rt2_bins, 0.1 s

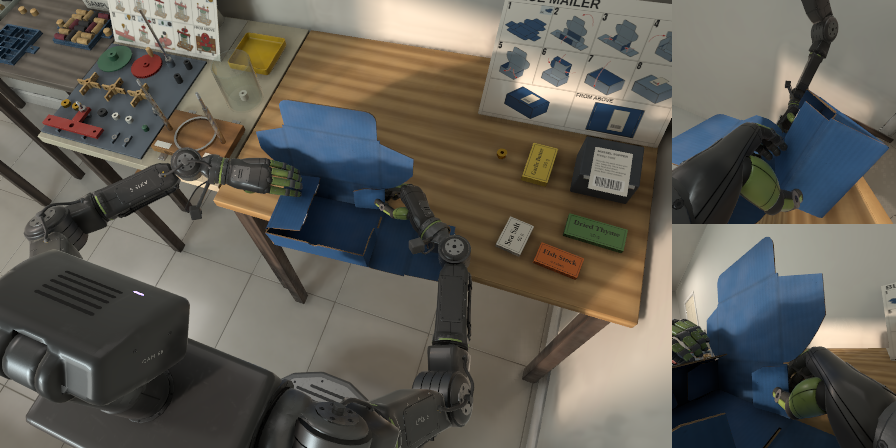R 578 -84 922, 8 87 -48, 83 21 52, 0, tips 20 44 122, 21 62 125, 4 50 125, -13 53 121, -28 55 109. L 511 122 974, 43 -43 -79, 9 89 -44, 59, tips 15 -10 124, 21 -85 125, 4 -84 126, -12 -83 122, -27 -86 109. Base. Camera 50 -325 1866, 40 29 -87, 37 -92 -14

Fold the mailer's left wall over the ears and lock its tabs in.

0 128 128 128 128 128 128 254 128 128 128 128 128 128 128 128 128 128 128 128 128 128 128 128 127 127 131 128 128 98 128 128 128 128 128 128 128 128 128 128 128 128 128 128 128 128 128 128
